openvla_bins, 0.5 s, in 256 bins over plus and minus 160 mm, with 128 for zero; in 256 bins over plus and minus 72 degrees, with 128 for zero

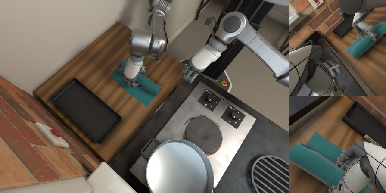R -27 -90 827, 22 12 97, -61 79 4, 40, tips 14 20 134, 25 77 136, 7 77 135, -12 76 132. L 198 -101 718, 0 38 92, 76 -60 25, 30, tips 15 -27 134, 25 -74 135, 6 -74 135, -11 -75 132. Base. Camera 1620, 0 -39 -92

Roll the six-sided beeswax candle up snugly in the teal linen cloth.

126 129 125 133 132 126 128 126 108 131 129 144 130 128 140 129 128 139 128 128 128 128 128 128 128 74 128 128 128 128 128 128 128 128 128 128 128 128 128 128 128
